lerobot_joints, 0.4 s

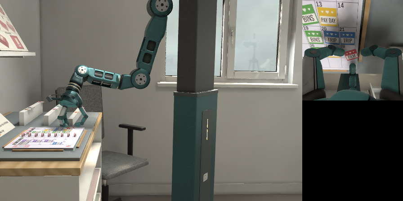R joints -43 9 93 32 -76 124, 337 315 888, 4 2 -100, 14 -99 -1, 45, tips 0 -30 137, 27 15 136, -26 15 136. Torso joints 794. Base. Camera -799 1478 1205, 52 -84 -12, -85 -53 2
{"j1.pos": -43.0, "j2.pos": 9.1, "j3.pos": 93.0, "j4.pos": 32.0, "j5.pos": -76.3, "j6.pos": 123.6, "grip.pos": 30, "thumb_x.pos": 0.0, "thumb_y.pos": -30.5, "thumb_z.pos": 136.6, "index_x.pos": 26.8, "index_y.pos": 15.5, "index_z.pos": 136.5, "middle_x.pos": -26.5, "middle_y.pos": 15.3, "middle_z.pos": 136.3, "t1.pos": 794.2, "forward.pos": 0.0, "left.pos": 0.0, "turn_left.pos": 0.0}

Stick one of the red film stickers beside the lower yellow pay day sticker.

{"j1.pos": -45.6, "j2.pos": 8.7, "j3.pos": 93.5, "j4.pos": 24.4, "j5.pos": -71.8, "j6.pos": 137.3, "grip.pos": 30, "thumb_x.pos": 0.0, "thumb_y.pos": -30.5, "thumb_z.pos": 136.6, "index_x.pos": 26.8, "index_y.pos": 15.6, "index_z.pos": 136.4, "middle_x.pos": -26.3, "middle_y.pos": 15.9, "middle_z.pos": 136.2, "t1.pos": 794.2, "forward.pos": 0.0, "left.pos": 0.0, "turn_left.pos": 0.0}
